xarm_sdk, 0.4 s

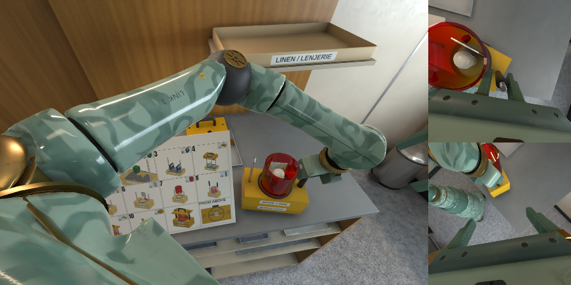R 572 -122 289, -16 47 -87, 95 31 0, 110. L 525 41 150, 22 25 -94, 74 -67 0, 30. Base. Head 39 46. Camera 107 51 616, 54 44 -72, 63 -78 0
right.set_servo_cartesian([571.8, -121.8, 288.9, -179.8, -30.0, 107.9])
right.set_gripper_position(850)
left.set_servo_cartesian([524.7, 41.2, 150.1, -180.0, -19.5, 47.9])
left.set_gripper_position(231)
base.move(0.0, 0.0, 0.0)
head.move(39.0, 46.0)

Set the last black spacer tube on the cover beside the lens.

right.set_servo_cartesian([571.7, -121.7, 289.1, -179.9, -29.9, 107.9])
left.set_servo_cartesian([517.7, 33.6, 182.3, -180.0, -19.5, 47.7])
head.move(38.9, 46.0)
